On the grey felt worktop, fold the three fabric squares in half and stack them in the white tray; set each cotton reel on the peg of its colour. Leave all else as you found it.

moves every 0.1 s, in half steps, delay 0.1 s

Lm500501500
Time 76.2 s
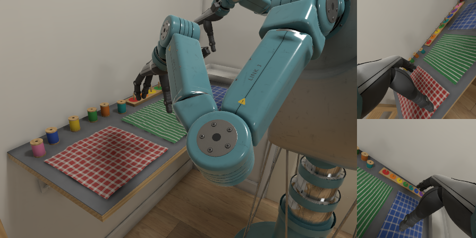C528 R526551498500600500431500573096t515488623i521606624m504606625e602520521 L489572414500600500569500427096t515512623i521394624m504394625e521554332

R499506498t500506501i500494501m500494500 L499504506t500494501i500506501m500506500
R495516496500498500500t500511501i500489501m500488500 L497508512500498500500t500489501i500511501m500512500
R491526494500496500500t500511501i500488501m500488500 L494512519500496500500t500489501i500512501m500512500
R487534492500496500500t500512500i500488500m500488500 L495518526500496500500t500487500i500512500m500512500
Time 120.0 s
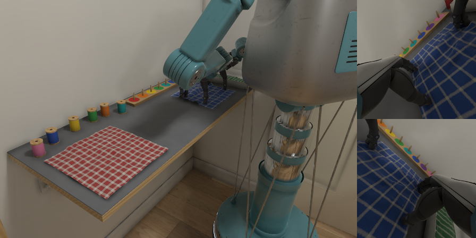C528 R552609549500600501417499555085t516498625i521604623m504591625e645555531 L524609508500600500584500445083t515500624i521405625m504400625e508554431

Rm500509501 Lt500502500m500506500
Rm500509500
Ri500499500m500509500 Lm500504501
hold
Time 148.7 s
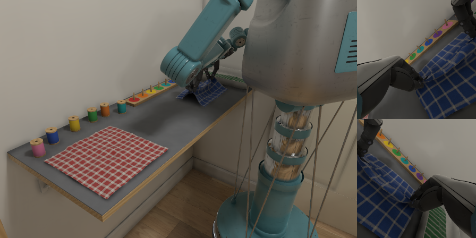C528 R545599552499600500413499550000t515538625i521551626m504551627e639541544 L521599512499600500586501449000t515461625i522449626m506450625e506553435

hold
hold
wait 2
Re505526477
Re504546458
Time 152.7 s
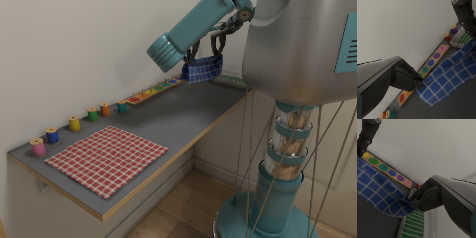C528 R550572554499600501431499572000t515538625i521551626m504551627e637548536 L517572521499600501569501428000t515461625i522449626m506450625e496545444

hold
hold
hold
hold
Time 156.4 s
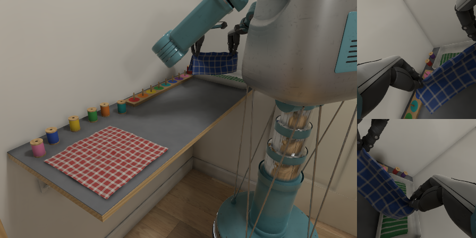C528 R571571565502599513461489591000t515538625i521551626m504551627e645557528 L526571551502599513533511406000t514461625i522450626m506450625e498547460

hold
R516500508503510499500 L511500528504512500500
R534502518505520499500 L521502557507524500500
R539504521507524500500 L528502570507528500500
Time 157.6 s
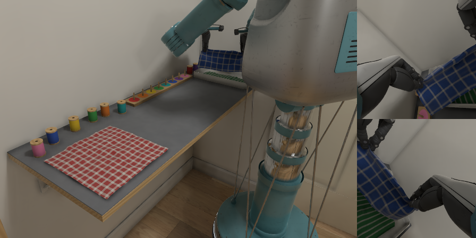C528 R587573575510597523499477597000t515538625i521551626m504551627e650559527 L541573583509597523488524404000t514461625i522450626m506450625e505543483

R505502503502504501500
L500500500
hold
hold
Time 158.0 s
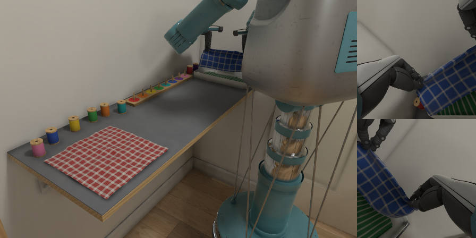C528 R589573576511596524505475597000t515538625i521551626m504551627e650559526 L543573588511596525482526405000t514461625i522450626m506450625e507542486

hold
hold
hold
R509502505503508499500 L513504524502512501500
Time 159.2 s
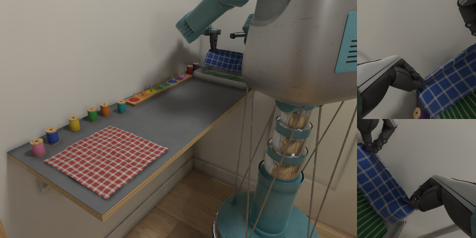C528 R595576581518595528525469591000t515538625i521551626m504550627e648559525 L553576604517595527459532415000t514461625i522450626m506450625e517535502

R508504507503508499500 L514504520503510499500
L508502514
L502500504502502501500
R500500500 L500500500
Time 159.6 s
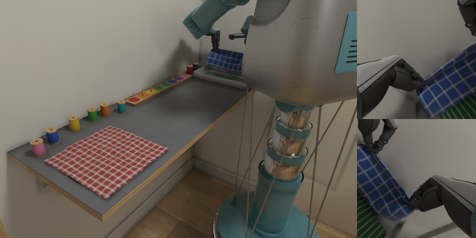C528 R596577582519594528531467589000t515538625i521551626m504550627e647559525 L557577609520594528453534418000t514461625i522450625m506450625e523532507

hold
L500500500
hold
hold
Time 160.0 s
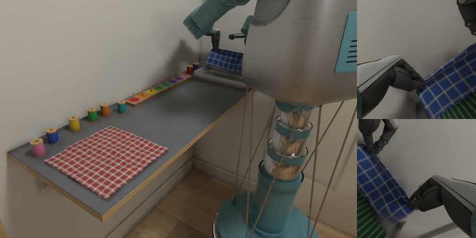C528 R596577583519594528531467589000t515538625i521551626m504550627e647559525 L557577609519594528453534419000t514461625i522450625m506450625e523532507

hold
hold
hold
hold
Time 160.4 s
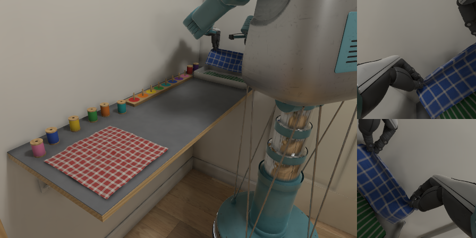C528 R596577583519594528531467589000t515538625i521551626m504550627e647559525 L557577609519594528453534419000t514461625i522450625m506450625e523532507

hold
hold
R509510512 L507508511499492497500
R516518524 L516518524498484496500
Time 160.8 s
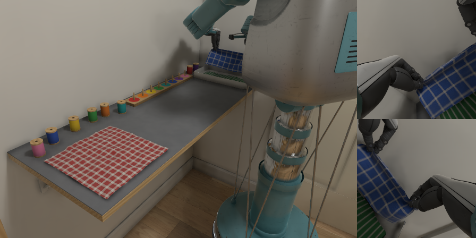C528 R596577582519594528531467589000t515538625i521551626m504550627e647559525 L557577609519594528453534419000t514461625i522450625m506450625e523532507

R519528526500502500500 L519528526496482495500
R515532521 L517532522496480495500
R509532512 L510532515496482495500
R505530508 L505530508498486496500
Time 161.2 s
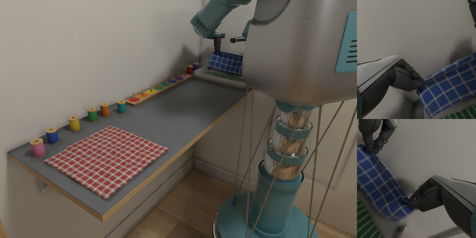C528 R600583588520594528531467589000t515538625i521551626m504550627e650559525 L561583614519594528467533412000t514461625i522450625m506450625e533532511

R502526501e507502500 L501526503499492497500
R498520496 L496520495
R491510488 L491510488500502500500e482506491
R486502480 L485504482502504501500e467508485
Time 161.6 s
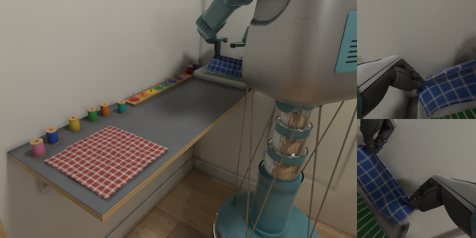C528 R600588588520594528531467589000t515538625i521551626m504550627e650560525 L560588614519594528472533410000t514461625i522450625m506450625e533533510

R484498476 L484498476501506503500e461514479
R482498475 L483498474501508503500e459516475
R482496473 L482496473502508501500
R481496470 L480498471502508501500
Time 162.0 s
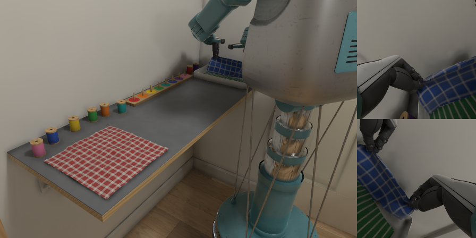C528 R596588583519594528531467589000t515538625i521551626m504550627e648560522 L557588609519594528467533412000t514461625i522450625m506450625e525536505

R481500470 L480500471501510503500
R482502473 L480500471502510504500
R482504473 L482502473502508504500
R482504473 L482504473502508501500
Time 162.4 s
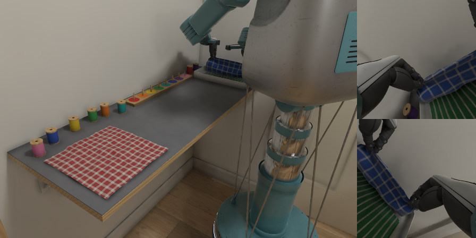C528 R592588576519594528531467589000t515538625i521551626m504550627e644561519 L552588603519594529460534415000t514461625i522450625m506450625e518538500

R482504475e491496499 L482506475502510501500
R484506476e494494510 L484506476501508503500
R491504488e497496510 L489504487
R498502496 L498502496500502500500
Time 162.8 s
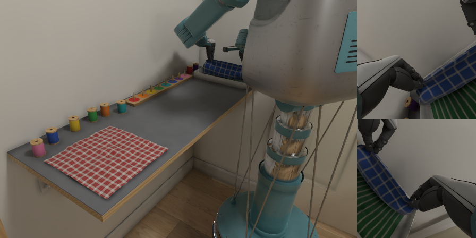C528 R588589571519594528531467589000t515538625i521551626m504550627e643560520 L549589597519594528455534417000t513461625i522450625m506450625e514539496

hold
hold
hold
R500508500 L499508502500502500500
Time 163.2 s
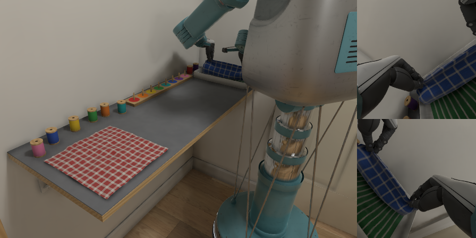C528 R588589571519594528531467589000t515538625i521551626m504550627e642560520 L549589597519594528455534418000t513461625i522450625m506450625e514539496

R502518501 L500518500502504501500
R501522498 L499522497
R499524495e502498504 L498522496
R494522491499500502500e502496508 L494522494499502502500
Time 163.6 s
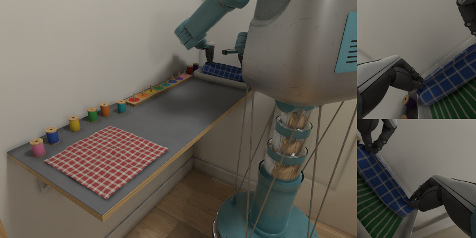C528 R588592571520594528531467589000t515538625i521551626m504550627e643561519 L549592597519594529453534419000t513461625i522450625m506450625e516540496

R494520491496500502500e500498504 L494520491498504503500
R491518488496500502500e497498501 L491518488495504504500
R489516484496500502500e496498502 L489516484495504504500
R488514481496500502500e495498501 L487514483
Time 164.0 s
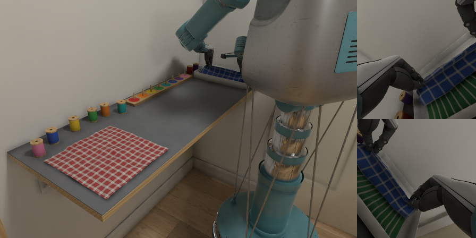C528 R586597568518595526532469590000t515538625i521551626m504550627e642560520 L547597595518595526450531419000t513461625i522450625m506450625e516541495

R488512481495500504500e495498501 L487512483496502502500
R487508483495500504500e495496501 L487508483495500504500
R490506485496500502500e495496501 L489508484
R495504490 L495504490499500502500
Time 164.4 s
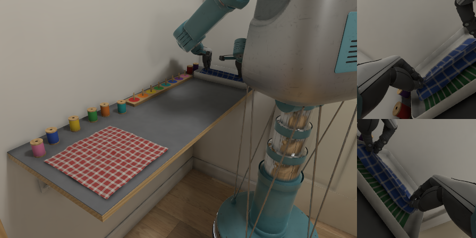C528 R584599565516596524533472590000t516538625i521552626m504550627e641559521 L545599591516596524449528419000t513461625i522450625m506450625e514542493

L498502496
hold
hold
hold
R495500492501500498500 L496498495501500498500
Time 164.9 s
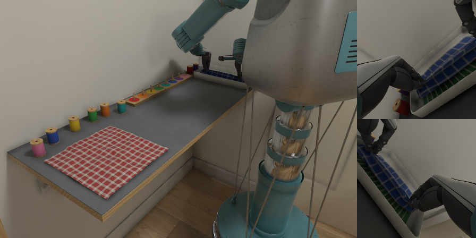C528 R583600563515596523533473591000t516538625i521552626m504550627e640559521 L544600590515596523449528419000t513461625i522450625m506450625e513542492

R489498484e489496503 L493496489
R486496480504498498500e487494506 L489496487504500498500
R489496484504498498500e488494504 L491496488
R495498490e492496502 L495498492503500499500
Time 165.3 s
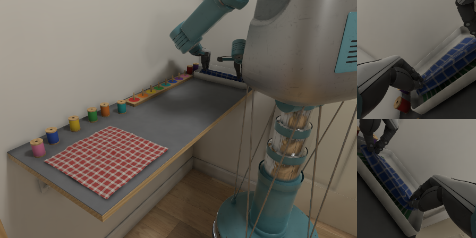C528 R581599560517595525531471590000t516538625i521552626m504550627e638558521 L542599588517595525449530419000t513461625i522450625m506450625e510543489

hold
hold
hold
hold
R500498500499496497500t504534483i498480489m501488492 L498498499t506464482i497521489m499509494
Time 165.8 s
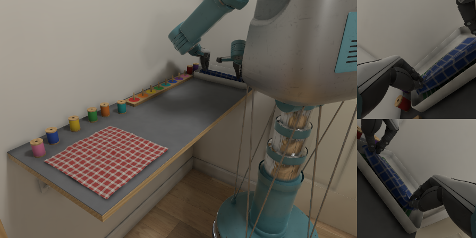C528 R581599560517595525532471590000t516538625i521552626m504550627e638558521 L542599587517595526449531419000t513461625i522450625m506450625e510543488

R499496497499490497500t501514493i499497496m500503497e506496513 L497496498t503485493i499504497m499496498
R498494496499492497500t500490500i500517501m500518499 L497494498t502511499i499483500m498483500
R499494497t500480500i500520500m500521499e500492516 L499494497t502521500i500477500m499479501
R499492497t500475501i500522500m500520500e500492516 L499492497t502525500i499477499m499478501
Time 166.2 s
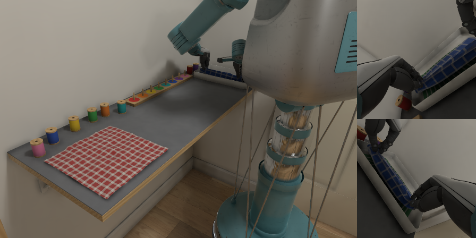C528 R580598559517595526527470592000t516541623i521555625m504555625e638557523 L542598587517595526449531419000t513459624i522447625m505444624e509543488

R498488499t500485501i500512500e499494513 L499490497t500516500i500486499m500489500
R498484499t500495500i500504500m500504500e499498502 L498484499t500505500i500496500m500496500
R500482500e501504491 L498482499
R500480500e501510482 L498478499
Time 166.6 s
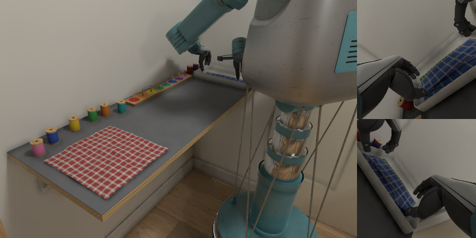C528 R580596559518595526527470592041t515518625i521576626m504574625e638556525 L541596586517595526449531419042t515482624i521425625m504425625e508542487

R502476501i500499500e500512477 L501476498t500499500
R502472504e500510477 L502472501
R502472504e498508480 L502472501
R501482503e498506487 L502482501
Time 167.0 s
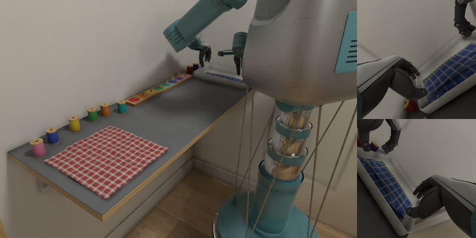C528 R581591559518595525527471592040t516519624i521574626m504574625e638558521 L541590586517595526449531419040t515481624i521426625m504425625e506540487

hold
hold
hold
B499502501
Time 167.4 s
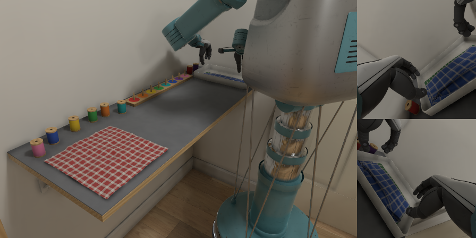C528 R581588560518595526527470592040t516519624i521574626m504574625e638559519 L541588586517595526449531419040t515481624i521426625m504425625e505540487

B495507504
B489513509
B483521513
B478528517
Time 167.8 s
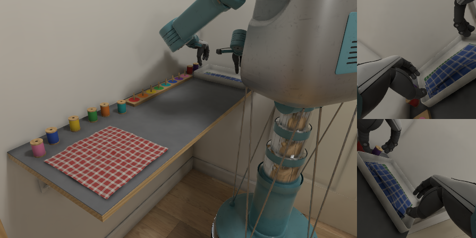C528 R575588553517595526524471592040t516519624i521574626m504574625e633559514 L535588579516595526451530418040t515481624i521426625m504425625e500540478

B474533521
B469538525
B465543527
B463546529
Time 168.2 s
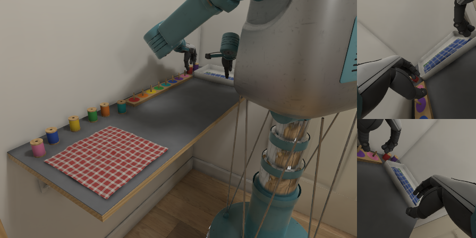C528 R559588535515595527518471594040t516519624i521574626m504574625e622559502 L518588558514595527457530415040t515481624i521426625m504425625e492540459

B461549531
R500500500 B458551533
B457552534
B458552533
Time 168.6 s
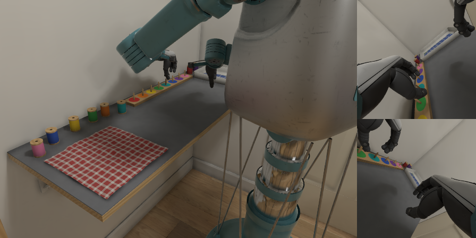C528 R535588499512595529508470595040t516519624i521574626m504574625e600559471 L492588518511595529467531411040t515481624i521426625m504425625e476540413

L500500500 B459550532
B460548531
B462546530
B466543528
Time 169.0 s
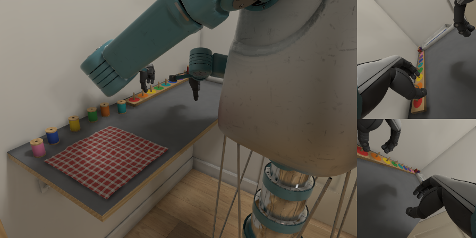C528 R520588470510595530499470595040t516519624i521574626m504574625e588559451 L475588485509595529474531408040t515481624i521426625m504425625e469540383

B470538524
B474533521
B478527517
B484520513
